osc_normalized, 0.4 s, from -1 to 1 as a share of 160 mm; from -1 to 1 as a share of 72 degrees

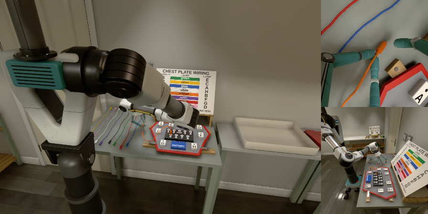R 576 -101 879, 39 -6 -92, 32 -92 20, 26, tips 0 -7 200, 38 22 199, -6 4 200. Base. Camera -415 -365 1549, 88 12 -46, 14 -99 2

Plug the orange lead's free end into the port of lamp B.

[0.000, 0.000, 0.018, -0.009, -0.030, 0.001, 0.72, 0.000, 0.000, 0.000, 0.000, 0.000, 0.000, 0.000, 0.000, 0.000, 0.000, 0.000, 0.000]
